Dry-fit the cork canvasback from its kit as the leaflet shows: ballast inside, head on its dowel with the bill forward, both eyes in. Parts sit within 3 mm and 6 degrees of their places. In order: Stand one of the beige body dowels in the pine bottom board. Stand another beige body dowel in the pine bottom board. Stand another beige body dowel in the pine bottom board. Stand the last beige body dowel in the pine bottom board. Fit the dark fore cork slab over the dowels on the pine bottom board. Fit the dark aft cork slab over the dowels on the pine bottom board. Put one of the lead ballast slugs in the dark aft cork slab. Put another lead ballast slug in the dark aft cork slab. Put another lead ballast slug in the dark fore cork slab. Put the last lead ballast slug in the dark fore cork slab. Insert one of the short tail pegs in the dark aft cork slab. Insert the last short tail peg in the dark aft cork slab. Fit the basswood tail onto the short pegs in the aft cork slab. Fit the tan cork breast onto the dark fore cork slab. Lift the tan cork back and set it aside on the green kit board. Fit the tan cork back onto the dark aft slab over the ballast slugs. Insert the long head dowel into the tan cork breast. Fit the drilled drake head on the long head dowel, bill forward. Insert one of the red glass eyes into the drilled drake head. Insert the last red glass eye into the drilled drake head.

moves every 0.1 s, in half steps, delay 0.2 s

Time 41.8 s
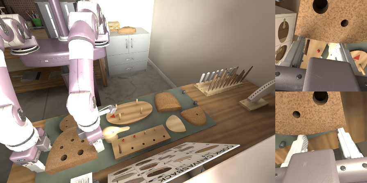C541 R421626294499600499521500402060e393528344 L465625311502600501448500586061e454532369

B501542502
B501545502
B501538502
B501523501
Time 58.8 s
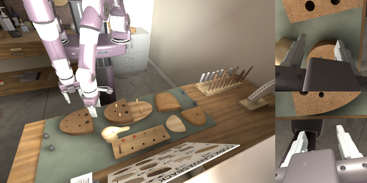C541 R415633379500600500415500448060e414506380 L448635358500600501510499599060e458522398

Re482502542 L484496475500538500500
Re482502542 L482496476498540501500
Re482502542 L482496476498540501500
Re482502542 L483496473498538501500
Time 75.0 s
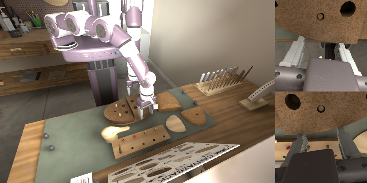C541 R517645363505600494584499554061e469540390 L500645405504600498402503480060e494520421

R494514510e502510504 L498510488e500512496
R494506510 Le500506500
hold
hold
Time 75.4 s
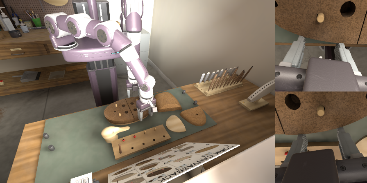C541 R517649363505600494584499554061e470542390 L500649404504600497402503480060e494523420

R499500507 L498496492
R502498504 L496496497
R503496501 L497496504
R503494501502502499500 L498496505
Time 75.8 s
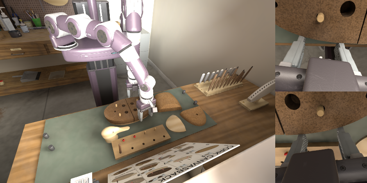C541 R517649363504600495584499554061e470543390 L499649405504600496402503480060e494523421

R503484501 L498488505e500488504
R500474500e502490499 L497478504e499478498
R498470501e497492499 L497470504e500472496
R496470502e494494501 L498470501e502470495
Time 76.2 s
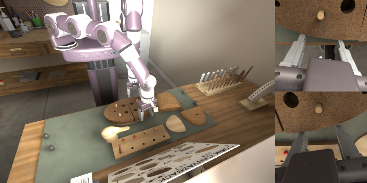C541 R518646363504600495585499553060e470542390 L500646405504600495402503481060e494521422

R498478501 L497480499e501482497
Le501494497
L498498501
hold
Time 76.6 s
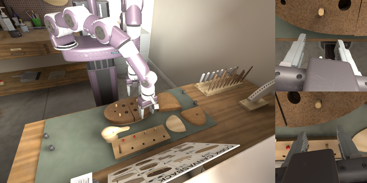C541 R518642363505600495585499553060e468540390 L499642405504600495402503481060e494517422

hold
R496496502
hold
hold
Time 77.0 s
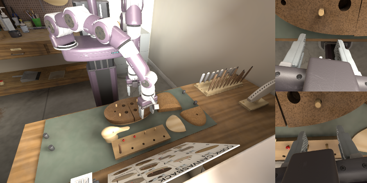C541 R518642363504600495585499553060e468540390 L500642405504600496402503481060e494517422

hold
Re500500500 Le499504512
R493498499500502500500 L503498501500500500484
R465492498500514500500 L531494499500494500500
R434488495501526502500 L565492499500488500500
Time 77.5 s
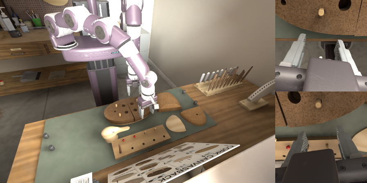C541 R518642363504600495585499553060e468540390 L500642405504600496402503481060e494517423

R417486493503532501500 L588494498500482500500
R409486492503536501500 L600496496500480500500
R407484491502538504500 L606498495502480499500
R407486491502538504500 L608498494502480499500
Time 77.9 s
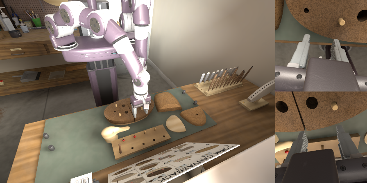C541 R504640362504600496593498536060e462528387 L514641405503600496404502472044e509516419

R407488491504536503500 L611496495502478499500
R410490494504536503500 L606496495502478499500
R432494496501528502500 L581496495502484499500
R452496496501518502500 L554496495502490499500
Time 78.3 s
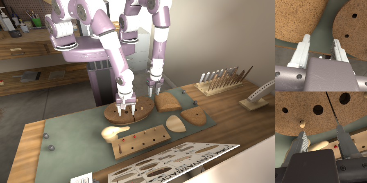C541 R485637360502600497600499509060e454519383 L538641404503600497410501457044e530515414

R462496498501514502500 L544496497501492497500
R463496499501514502500 L539496497499492498500
R465496498501512502500 L539496497499492498500
R455496497503516501500 L554498498502490499500
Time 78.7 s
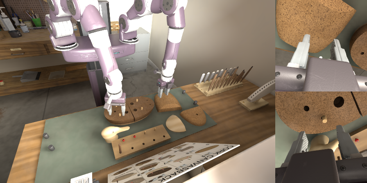C541 R475637359501600497600499494060e450517381 L550641404503600498413502450044e540515412

R433494493503526501500 L579498496501484502500
R416492491502534499500 L599496494500480504500
R410492494502536499500 L605496493499480503500
R416492496503534501500 L606496497500480500500
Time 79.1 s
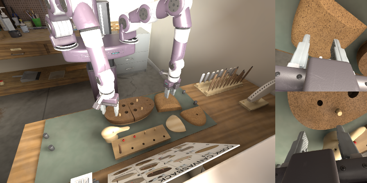C541 R464636357500600499598499479060e443513377 L564641403502600499419501442044e547518417

R431494494501528502500 L607496496502480499500
R450496495501520502500 L607498496502480499500
L603498497502480499500
R491498500 L594498497499480498500
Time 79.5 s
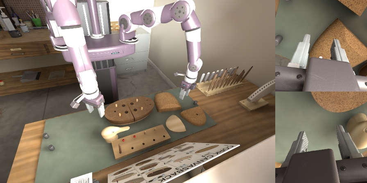C541 R448635356501600500590499457060e434511374 L587641402500600500428500431044e554527422

L574498498499484498500
L547498499501490497500
L519498501
L503498501
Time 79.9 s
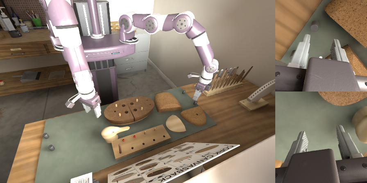C541 R447634356500600500589500455060e434511373 L605641401499600500437499422044e558539425

hold
hold
L498498501500500500500
hold
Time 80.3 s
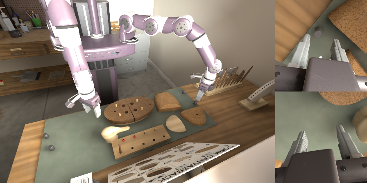C541 R446635356500600500589500455060e434511373 L607641401500600500438500422044e558540425

hold
hold
L497516506
L498534513
